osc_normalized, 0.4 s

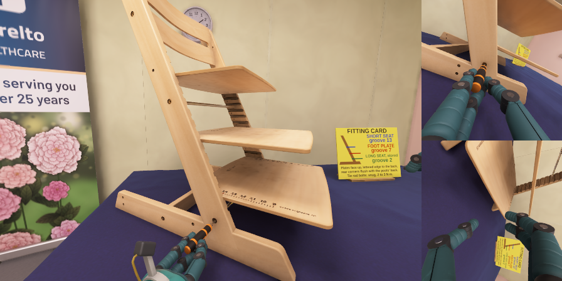R 492 -390 239, 83 25 -50, 47 15 87, 46, tips 0 -32 145, 12 31 147, -12 31 146. L 514 16 97, 87 -49 -4, -45 -82 34, 0, tips 0 -8 148, 12 -35 158, -12 -11 156. Base. Head 0 9. Camera 201 0 361, 99 0 -15, 0 -100 0

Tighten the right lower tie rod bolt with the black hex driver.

[0.000, 0.000, 0.000, 0.000, 0.000, 0.000, 0.27, 0.000, 0.000, 0.000, 0.000, 0.000, 0.000, 0.000, 0.000, 0.000, 0.007, 0.004, 0.011, 0.000, 0.000, 0.000, 1.00, 0.000, 0.006, 0.006, 0.000, 0.000, 0.000, 0.000, 0.024, -0.012, 0.000, 0.000, 0.000, 0.000, 0.000]
